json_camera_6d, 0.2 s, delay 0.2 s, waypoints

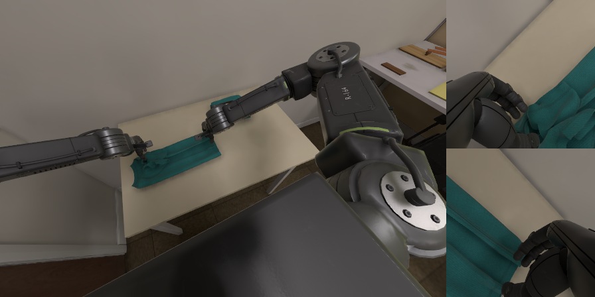R -57 -43 638, 4 60 80, -46 -70 55, 29, tips 13 18 104, 18 60 105, 3 60 105, -10 60 102, -23 61 92. L -309 20 590, 3 60 80, 38 73 -57, 28, tips 13 -19 105, 17 -60 105, 3 -60 105, -11 -60 102, -23 -62 91. Base. Camera 598, 0 -54 -84
{"right": {"position": [-0.057, -0.043, 0.638], "rotation": [-0.890, 0.383, -0.248, -0.455, -0.699, 0.552], "gripper": 0.029, "thumb": [0.013, 0.018, 0.104], "index": [0.018, 0.060, 0.105], "middle": [0.003, 0.060, 0.105], "ring": [-0.010, 0.060, 0.102], "little": [-0.023, 0.061, 0.092]}, "left": {"position": [-0.309, 0.020, 0.590], "rotation": [0.925, -0.320, 0.206, 0.379, 0.730, -0.568], "gripper": 0.028, "thumb": [0.013, -0.019, 0.105], "index": [0.017, -0.060, 0.105], "middle": [0.003, -0.060, 0.105], "ring": [-0.011, -0.060, 0.102], "little": [-0.023, -0.062, 0.091]}, "base": [0.000, 0.000, 0.000]}

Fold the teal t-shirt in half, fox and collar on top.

{"right": {"position": [-0.057, -0.050, 0.627], "rotation": [-0.879, 0.402, -0.256, -0.475, -0.707, 0.523], "gripper": 0.029, "thumb": [0.013, 0.019, 0.104], "index": [0.018, 0.061, 0.105], "middle": [0.004, 0.061, 0.105], "ring": [-0.010, 0.060, 0.102], "little": [-0.023, 0.061, 0.092]}, "left": {"position": [-0.311, 0.015, 0.580], "rotation": [0.931, -0.306, 0.196, 0.363, 0.752, -0.550], "gripper": 0.029, "thumb": [0.012, -0.019, 0.104], "index": [0.017, -0.059, 0.105], "middle": [0.003, -0.060, 0.105], "ring": [-0.010, -0.060, 0.102], "little": [-0.023, -0.062, 0.091]}, "base": [0.000, 0.000, 0.000]}
